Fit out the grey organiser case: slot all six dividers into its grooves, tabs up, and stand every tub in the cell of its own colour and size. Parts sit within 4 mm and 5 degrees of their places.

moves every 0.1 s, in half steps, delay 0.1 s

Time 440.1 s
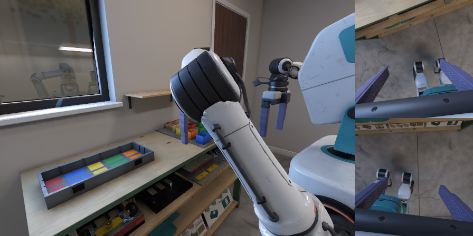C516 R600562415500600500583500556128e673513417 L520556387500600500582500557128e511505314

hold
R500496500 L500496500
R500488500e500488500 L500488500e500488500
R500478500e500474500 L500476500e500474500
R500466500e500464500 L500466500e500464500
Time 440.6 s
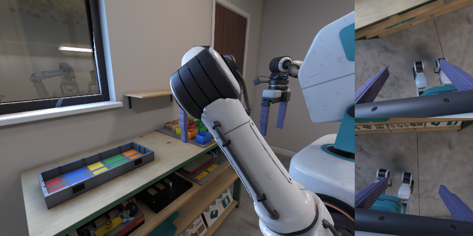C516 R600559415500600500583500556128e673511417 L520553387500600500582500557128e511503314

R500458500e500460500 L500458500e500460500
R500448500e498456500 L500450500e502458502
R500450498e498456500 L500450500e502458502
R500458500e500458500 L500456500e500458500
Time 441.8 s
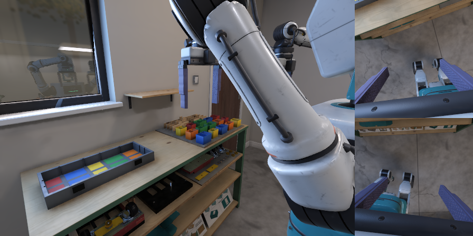C516 R600529415500600500583500556128e672483417 L520523387500600500583500557128e511475315

R500462500e500460500 L500462500e500460500
R500460500e500460500 L500460500e500460500
R500460500e500460500 L500460500e500460500
R500462500e500462500 L500464500e498460500
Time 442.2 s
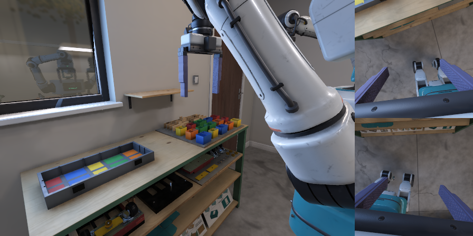C516 R600521415500600500583500556128e672474417 L520515387500600500582500557128e511466315

R500470500e502462502 L500470500e496462498
R500482500e504472502 L500480500e496470498
hold
R500498500
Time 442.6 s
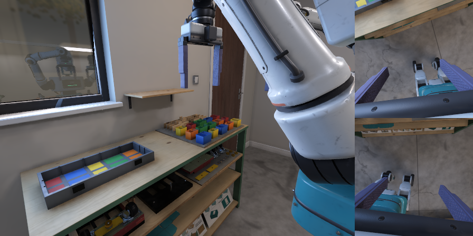C516 R600517415500600500583500556128e673468417 L520511387500600500583500556128e511460314

hold
hold
hold
hold
R498500502
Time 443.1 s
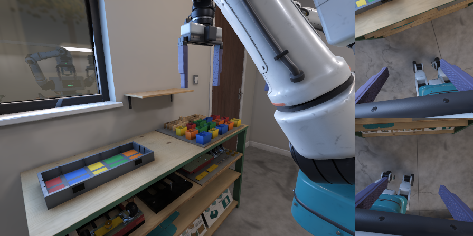C516 R600517415500600500583500556128e673468417 L520511387500600500582500557128e511460314

R496502502500502502500
R492506501498502504500
R486510503497504506500
R481512504497506508500e501512512
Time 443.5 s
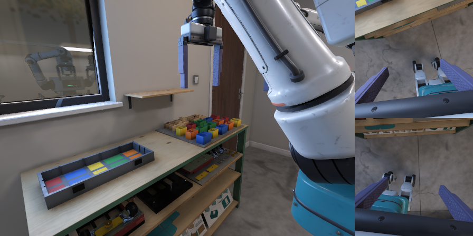C516 R597519416497600499584504554128e673469418 L520511387500600500583500557128e511460314

R476514503497508512500e502518516
R472516503497510514500e504520519
R468518503494512515500e504520519
R464520502492512517500e504524521
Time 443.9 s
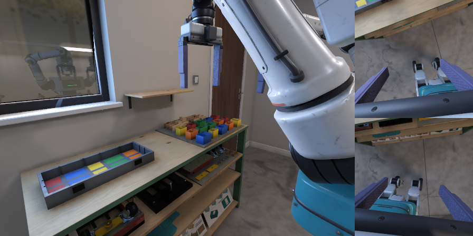C516 R592522416487599496587513548128e673473422 L520511387500600500583500556128e511460314

R459520504490514519500e504528523
R455520503490516521500e506530523
R451520503488518523500e506534523
R447518503485520525500e507538525
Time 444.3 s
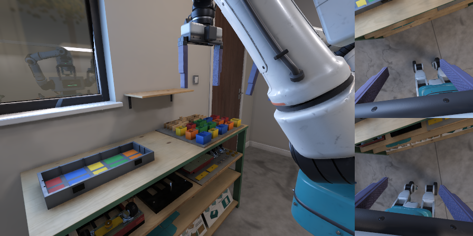C516 R580527417469595490588533533128e674479427 L520511387500600500582500557128e511460314

R447516503483522526500e510540523
R445512502481524528500e514544522
R445508504479526530500e516550522
R445504504477526532500e518552520
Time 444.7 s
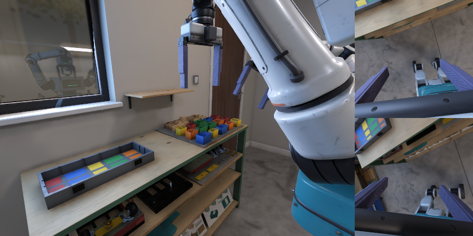C516 R570529418450585485584552513128e677489432 L520511387500600500582500557128e511460314

R447500507473528531500e520552518
R451494509470530533500e523554514
R455486511468530535500e525556511
R460480516466530537500e527560507
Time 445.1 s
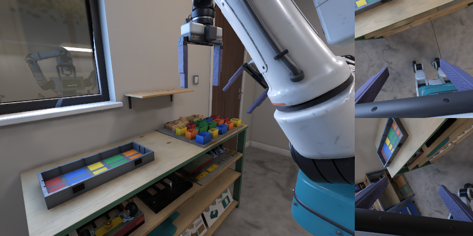C516 R558527420424563482565572478128e681501436 L520511387500600500582500557128e511460314

R466474519464530536500e528558503
R470468521462528538500e528554499
R475460524462526540500e531550495
R482454522461522542500e527544493
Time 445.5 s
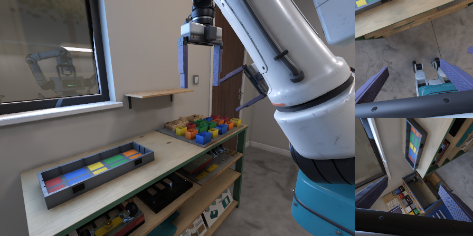C516 R551520425406532486534576445128e687513435 L520511387500600500583500556128e511460314

R484446520465518545500e521542494
R484438518469514545500e510542499
R486430515473508547500
R489426511477504550500
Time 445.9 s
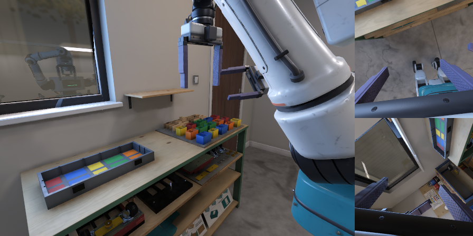C516 R548506429401495491503567426128e690521435 L520511387500600500582500557128e511460314

R491422509480502552500
R497418510482502556500
R509418513484502559500
R520422516484502559500
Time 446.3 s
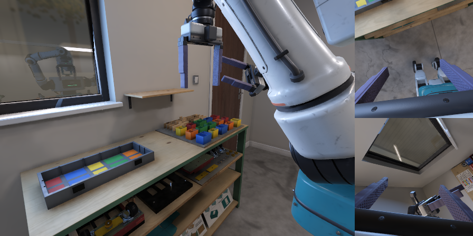C516 R548490431409458495480554419128e684531438 L520511387500600500582500557128e511460314

R532428521484504561500
R545438529481506562500
R561452537479508562500
R578464542477512564500
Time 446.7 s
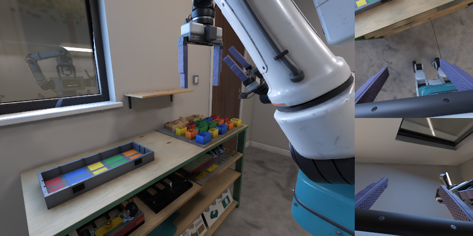C516 R558477437437422507457528414128e674542439 L520511387500600500582500557128e511460314

R592478546475516566500
R606490545475520568500
R624500543472528572500
R643502537470538577500
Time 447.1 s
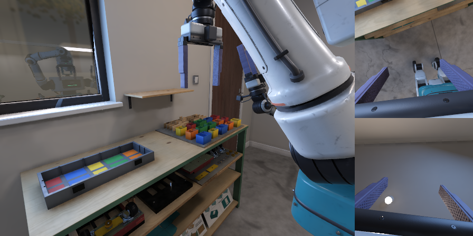C516 R582474447486406530440484421128e663557436 L520511387500600500582500557128e511460314

R652500528464548577500
R647496515457554568500
R634492506450550557500e388522476
R618492502445542545500e386506474
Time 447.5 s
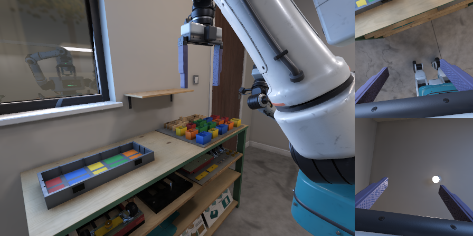C516 R617473451551432553440428465128e642566431 L520511387500600500582500557128e511460314

R602498503440532536500e392490477
R588510505439520530500e398478477
R578524508435512523500e402474472
R571540511431504521500e407468468
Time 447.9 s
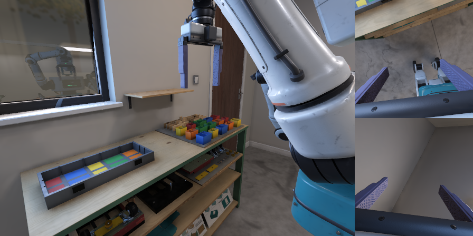C516 R636477453570475567455412514128e619562425 L520511387500600500582500557128e511460314

R569556515431496523500e413458467
R567564517439492528500e421452468
R565566517450496531500e438450475
R565562515464502534500e457450485
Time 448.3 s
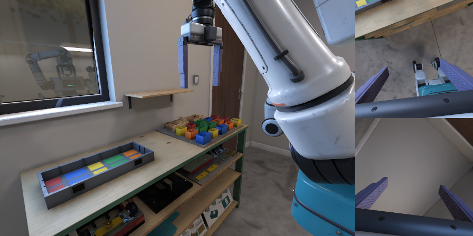C516 R649490456567517572470417548128e602552419 L520511387500600500582500557128e511460314

R567558513476510540500e470452495
R569558509483516543500e483454504
R570558505490522541500e495456510
R566558503492526541500e495460510
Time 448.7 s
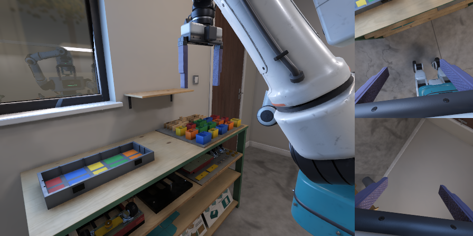C516 R665505458563552558506422562128e598542419 L520510387500600500583500556128e511460314

R558560500492526539500e495460508
R548562499492524537500e497464508
R541564496490524535500e501462508
R533564495490522533500e499466506
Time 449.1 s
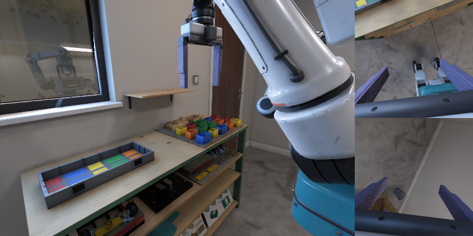C516 R675519458553573543539434564128e597533421 L520510387500600500583500557128e511460314

R523564494490520533500e498466504
R515564494489518531500e500468504
R507564495487514529500e500466502
R501562494487514527500e498470500
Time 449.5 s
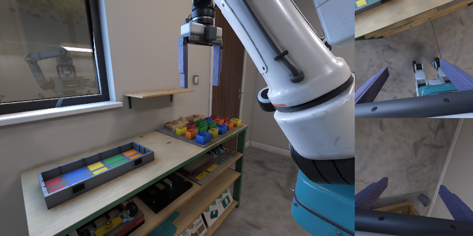C516 R678534457539587530561452563128e597526422 L520511387500600500582500557128e511460314

R495558491487514525500e498470498
R491554491488512523500e502472500
R487550493490510521500e500474498
R485548492490508521500e498478498
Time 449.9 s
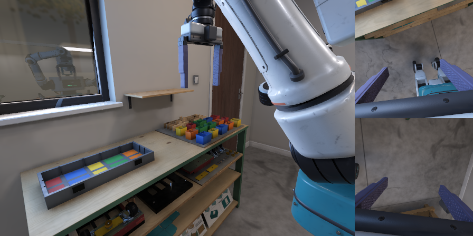C516 R676545455527594520573467560128e597520421 L520510387500600500583500556128e511460314

R481544492488506519500e498482498
R481540492488506517500e500480498
R481536492490506515500e502478498
R481532492490504515500e500480498
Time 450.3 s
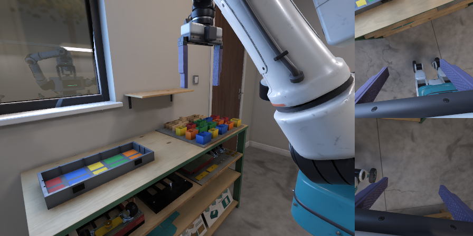C516 R672554453514598510579483559128e597515421 L520511387500600500583500556128e511460314

R481528494493504513500e500484498
R481524494493504511500e500488498
R483522494493504509500e500490498
R485518494493502507500e500490498
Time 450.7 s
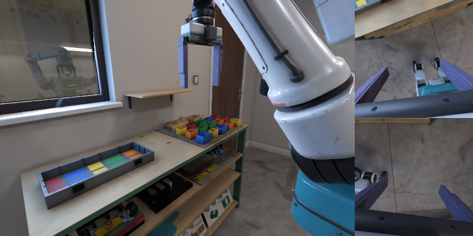C516 R667560452505600504582493557128e597512421 L520511387500600500582500557128e511460314

R486514497495500508500e500488498
R488512497495500506500e500490498
R490510497498502504500
R492506497498502504500
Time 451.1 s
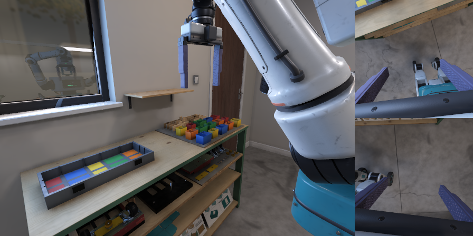C516 R664563451501600501583499556128e597510420 L520511387500600500582500557128e511460314

R496504498
hold
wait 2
B500500501
B500500504
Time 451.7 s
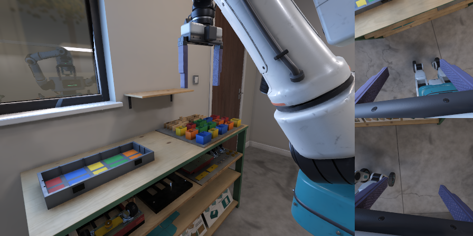C516 R664563451500600500583500556128e597511420 L520511387500600500582500557128e511460314

B501500508
B501500513
B501500518
B502500523
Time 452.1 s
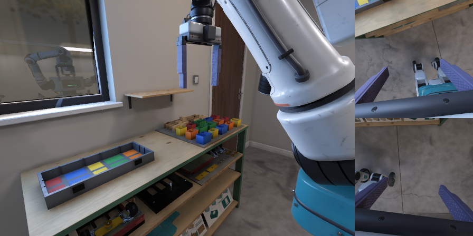C516 R659563453500600500580500560128e593511420 L517511384500600500580500560128e511460311

L500500498 B502500527
B502500532
R498500500 B502500536
B503500540
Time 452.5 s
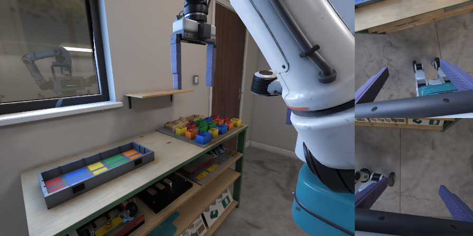C516 R648563458500600500575500566128e583511419 L512511377500600500575500566128e512460302

B503500544
L498500500 B504500548
B504500552
B504501556
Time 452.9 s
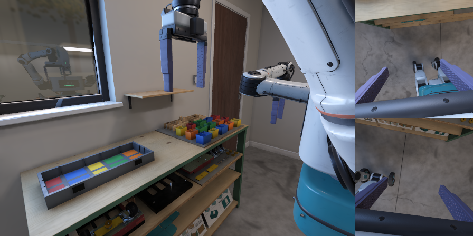C516 R627563463500600500565500576128e568511415 L505511363500600500565500576128e515460289

R498500500 B504501560
L500500498 B504500563
B505500565
B505500568
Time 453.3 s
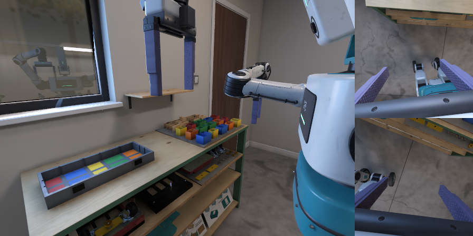C516 R599563465500600500550500587128e550511407 L498511344500600500550500587128e522460273

B505500571
B505500574
B505501576
B505501578
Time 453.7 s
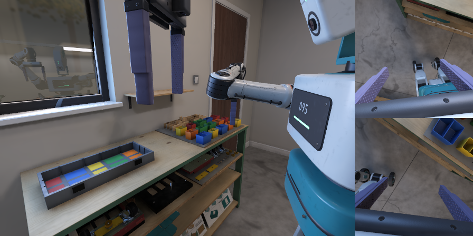C516 R566563461500600500529500596128e531511393 L494511321500600500529500596128e534460256

B506500580
B506500581
B506501582
B506501583
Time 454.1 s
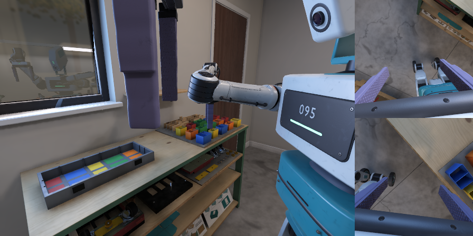C516 R532563448500600500505500600128e514511373 L496511294500600500505500600128e551460241

B506500584
B506500585
B506500585
B506501585
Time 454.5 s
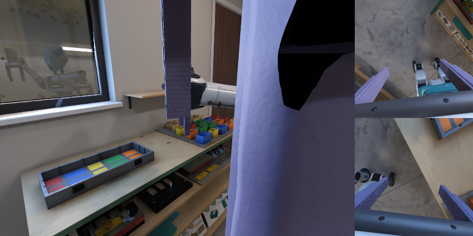C516 R500563425500600500479500598128e503511348 L506511268500600500478500598128e573460231

B506501585
R500500500500498502500 B506501584
R500500500 B506500583
R500500500500500500500 B506500582
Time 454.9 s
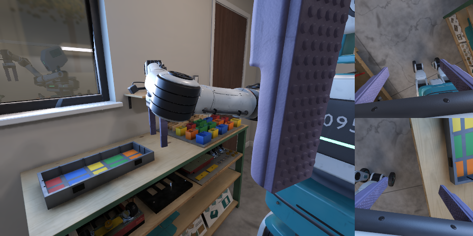C516 R473563391500600500450500587128e498511322 L525511242500600500451500587128e596460226

B505500581
B505501579
B505501577
B506500575
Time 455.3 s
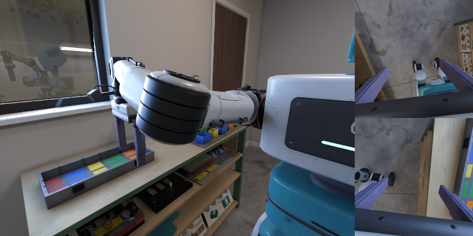C516 R460563361500600500433500574128e500511296 L543511227500600500433500574128e619460228

B505500573
B505500570
B505500567
B505500565
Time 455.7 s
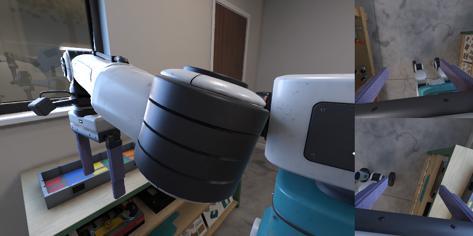C516 R454563329500600500418500557128e507511275 L564511217500600500418500558128e638460234

B504501562
B504501558
B504500554
R500500502 B504500550
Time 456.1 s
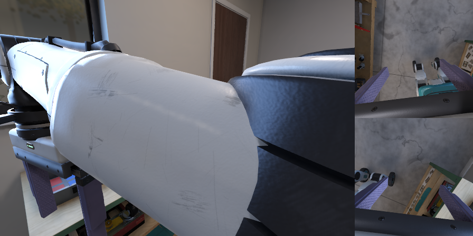C516 R455563298500600500408500539128e516511258 L586511211500600500408500540128e652460242

R498500502 B503500547
B503500543
B503500539
L498500500 B502500534
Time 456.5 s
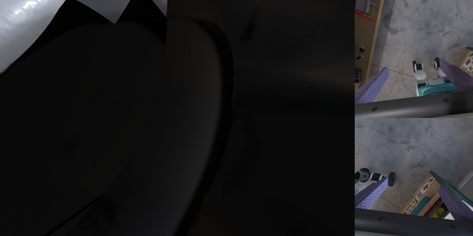C516 R458563279500600500404500526128e525511247 L600511210500600500404500527128e662460249

B502500530
R500500502 B502500525
B502500521
B501500516
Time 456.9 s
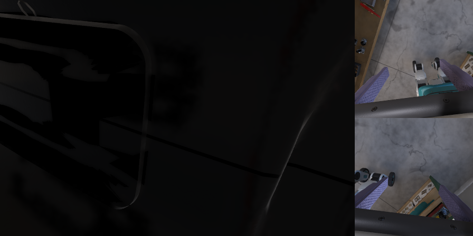C516 R461563268500600500402500519128e531511241 L608511210500600500402500520128e667460254

R500500502 L498500500 B501500512
B500500507
hold
B497500499
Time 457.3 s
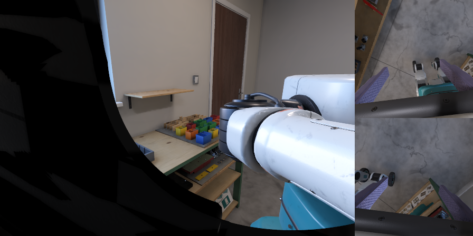C516 R463563264500600500401500516128e532511240 L611511210500600500401500517128e668460256

B492500497
B487500495
B482500493
B476500491
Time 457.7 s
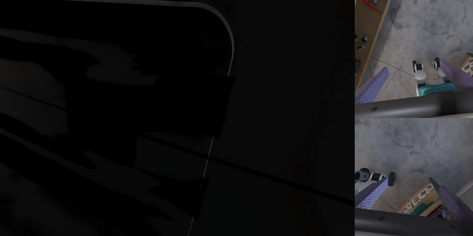C516 R463563270500600500402500517128e532511246 L610511214500600500402500518128e668460260

B471500489
R500500502 B467501487
B462501486
B458501484
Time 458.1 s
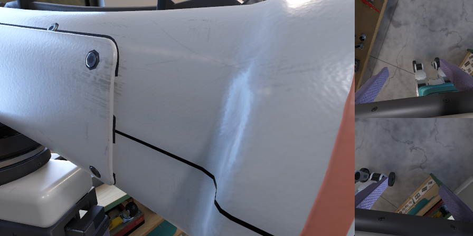C516 R464563290500600500402500521128e532511262 L609511229500600500402500522128e669460271

B454501482
B450501481
B446501480
R500498502 B443501478
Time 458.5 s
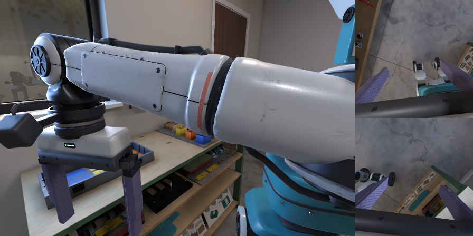C516 R467563320500600500404500527128e533511288 L608511249500600500404500527128e670460289

B440501477
B437501476
B434501475
B432502474
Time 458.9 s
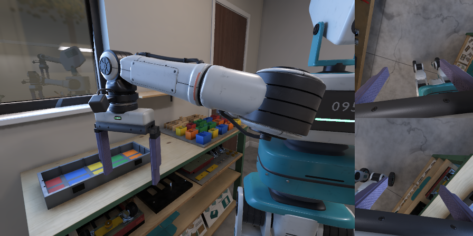C516 R472563351500600500406500533128e536511320 L608511272500600500406500534128e673460310

B431502473
R502500500500502500500 L500500500 B430502473
B428502472
B427502472
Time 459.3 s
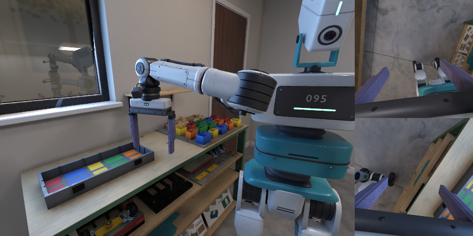C516 R482563392500600500409500542128e543511355 L611511301500600500409500541128e679460334

B427502472
R500500500 B427502472
B428502472
B429501473
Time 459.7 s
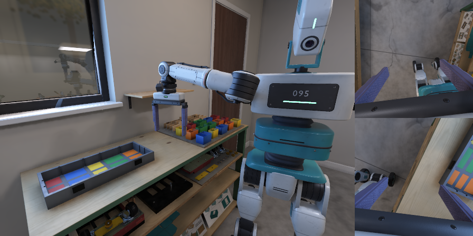C516 R497563438500600500414500551128e554511391 L617511335500600500413500550128e686460358

B430501473
L500500500 B431502474
B433502475
B436502475
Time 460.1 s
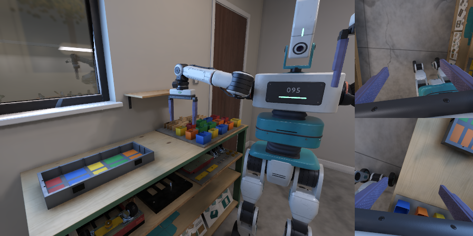C516 R514563476500600500418500557128e566511424 L625511364500600500418500557128e696460380

B439501476
B441501477
B444501479
B448501480
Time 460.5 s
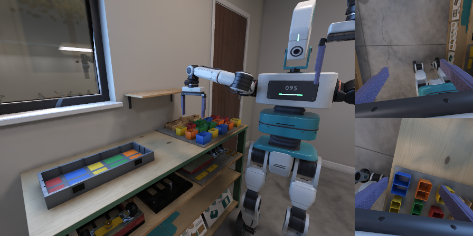C516 R528563503500600500422500562128e579511451 L632511384500600500422500562128e705460399

B452501482
R498500498 B456501483
L500500498 B460500485
B464500486
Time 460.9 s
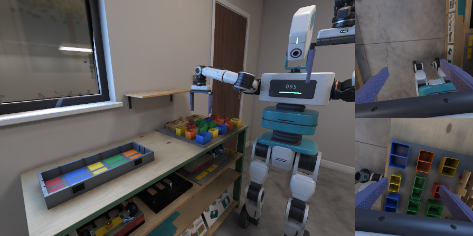C516 R544563529500600500426500567128e590511471 L641510404500600500426500567128e713460412

B469500488
B474501490
B479500492
B484500494
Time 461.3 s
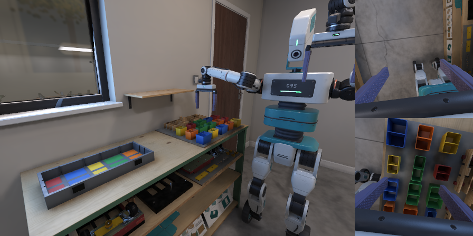C516 R553563541500600500428500569128e597511483 L645510414500600500428500569128e718460420

B490500496
B495500498
hold
hold
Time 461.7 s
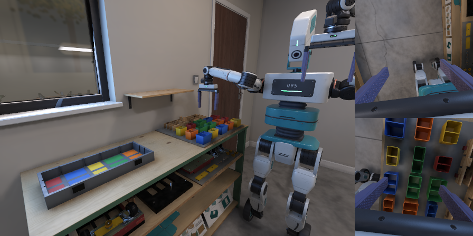C516 R556563546500600500429500570128e599511486 L647510417500600500428500570128e720460422

hold
hold
R502504516500500502500
R502508536498500502500
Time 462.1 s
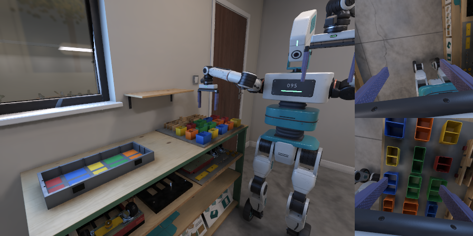C516 R556563547500600500429500570128e598511486 L647510417500600500428500570128e720460422

R500512558496500504500
R498518576493500505500
R493522588493502507500
R484524591493502507460
